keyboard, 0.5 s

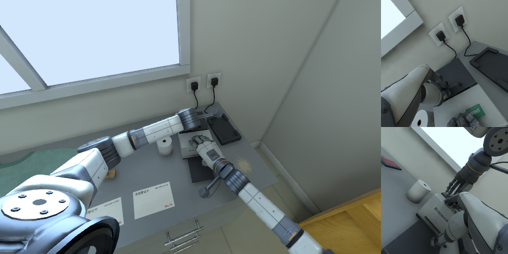R 32 564 361, -25 81 54, -47 -58 67, 95, tips 15 -7 124, 21 103 125, 4 103 125, -12 101 121, -28 101 104. L 2 523 472, 7 99 13, 21 11 -97, 0, tips 17 -42 123, 22 -53 126, 7 -51 124, -12 -45 120, -28 -49 109. Camera 641, 0 74 67, 100 0 0

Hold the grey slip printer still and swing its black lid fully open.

R> f9 x14 index 0 -3 1 middle 1 -3 1 L> r5 w6 e2 l2 thumb 0 -2 -2 index 0 3 -2 middle 0 1 0
